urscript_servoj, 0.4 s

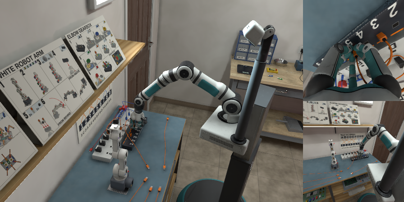R joints -15 56 83 0 35 0, 671 169 68, 9 2 -100, 96 26 10, 14, tips 0 -14 147, 13 -5 147, 11 10 147, -13 10 147, -13 -5 147. Torso joints 727. Base. Camera -232 1455 1289, 44 -72 -53, -84 -54 5
servoj([-0.2685, 0.9728, 1.4551, -0.0012, 0.6161, 0.0039])
rq_move(233)
set_thumb([0.000, -0.014, 0.147])
set_index([0.013, -0.005, 0.147])
set_middle([0.011, 0.010, 0.147])
set_ring([-0.013, 0.010, 0.147])
set_little([-0.013, -0.005, 0.147])
set_torso([0.727])
set_base([0.000, 0.000, 0.0000])

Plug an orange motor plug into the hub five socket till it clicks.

servoj([-0.2655, 0.9813, 1.4465, 0.0042, 0.6288, -0.0336])
rq_move(214)
set_index([0.013, -0.004, 0.147])
set_middle([-0.028, -0.001, 0.119])
set_ring([0.028, 0.000, 0.121])
set_little([-0.013, -0.004, 0.147])
